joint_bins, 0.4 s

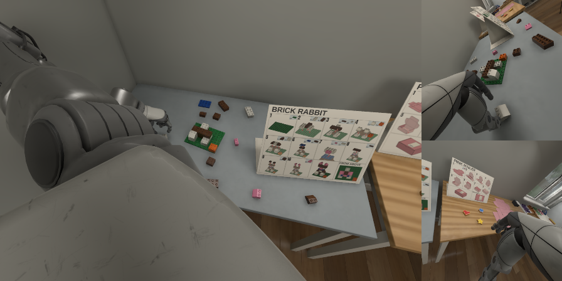R joints 23 47 -4 125 40 -100 34, 588 -381 355, 0 0 -100, 100 -2 0, 104, tips 9 -10 133, 25 112 135, 7 113 135, -11 113 131. L joints -46 84 -23 96 25 18 32, 222 633 59, 0 0 -100, -93 36 0, 25, tips 14 -22 134, 16 -80 136, 7 -47 80, -11 -44 71. Torso joints 829. Base. Head 55 55. Camera 93 60 767, 33 47 -82, 82 -57 0

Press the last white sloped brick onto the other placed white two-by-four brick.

128 128 128 128 128 128 128 255 128 128 128 128 128 128 128 128 128 128 128 128 131 126 125 126 127 128 128 63 128 128 128 128 128 128 128 128 128 128 128 128 128 128 128 128 128 128
